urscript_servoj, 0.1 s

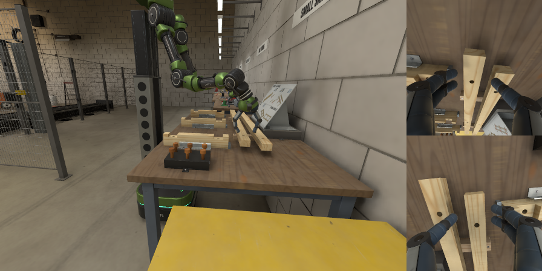R joints 37 22 74 26 -64 138, 567 -535 106, 0 0 -100, -100 0 0, 60, tips 0 -39 146, 12 38 146, -12 38 146. L joints 32 17 79 36 -70 150, 569 406 107, 0 -34 -94, 100 0 0, 60, tips 0 40 146, 12 -38 146, -12 -38 146. Torso joints 728. Base. Camera 440 -1326 306, -9 95 -29, 99 10 1
servoj([0.6478, 0.3811, 1.2845, 0.4475, -1.1149, 2.4053]) # right
rq_move(134) # right
set_thumb([0.000, -0.039, 0.146]) # right
set_index([0.012, 0.038, 0.146]) # right
set_middle([-0.012, 0.038, 0.146]) # right
servoj([0.5586, 0.2969, 1.3724, 0.6358, -1.2267, 2.6261]) # left
rq_move(134) # left
set_thumb([0.000, 0.040, 0.146]) # left
set_index([0.012, -0.038, 0.146]) # left
set_middle([-0.012, -0.038, 0.146]) # left
set_torso([0.728])
set_base([0.000, 0.000, 0.0000])

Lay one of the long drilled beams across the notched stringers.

servoj([0.6485, 0.3804, 1.2986, 0.4452, -1.1271, 2.4113]) # right
rq_move(133) # right
servoj([0.5589, 0.2962, 1.3865, 0.6333, -1.2372, 2.6346]) # left
rq_move(133) # left
set_index([0.012, -0.039, 0.146]) # left
set_middle([-0.012, -0.039, 0.146]) # left
set_torso([0.719])
set_base([0.000, 0.000, 0.0002])
